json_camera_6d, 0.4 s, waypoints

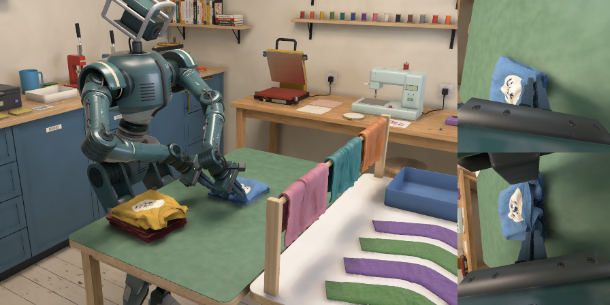R -71 121 1764, 65 57 50, -32 80 -50, 4. L 43 144 1705, 52 59 62, -36 81 -47, 5. Base. Camera 1534, 0 -94 -33
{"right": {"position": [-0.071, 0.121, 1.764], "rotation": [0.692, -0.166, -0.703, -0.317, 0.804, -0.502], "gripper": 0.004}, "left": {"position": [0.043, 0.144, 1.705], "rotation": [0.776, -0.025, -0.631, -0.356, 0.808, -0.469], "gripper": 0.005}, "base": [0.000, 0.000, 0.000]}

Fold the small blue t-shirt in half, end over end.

{"right": {"position": [-0.067, 0.121, 1.770], "rotation": [0.691, -0.171, -0.702, -0.324, 0.795, -0.513], "gripper": 0.006}, "left": {"position": [0.048, 0.144, 1.710], "rotation": [0.775, -0.025, -0.631, -0.355, 0.809, -0.469], "gripper": 0.000}, "base": [0.000, 0.001, 0.000]}
